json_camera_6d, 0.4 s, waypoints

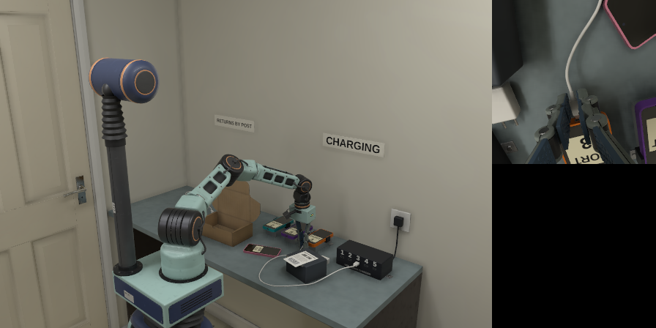R 246 341 1924, 7 93 37, -73 -20 65, 11. Base. Camera 938, -1 -96 -29
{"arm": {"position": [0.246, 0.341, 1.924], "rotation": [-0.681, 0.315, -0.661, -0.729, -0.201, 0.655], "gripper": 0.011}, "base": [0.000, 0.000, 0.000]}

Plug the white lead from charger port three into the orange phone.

{"arm": {"position": [0.245, 0.339, 1.921], "rotation": [-0.680, 0.326, -0.657, -0.729, -0.199, 0.655], "gripper": 0.000}, "base": [0.000, 0.000, 0.000]}
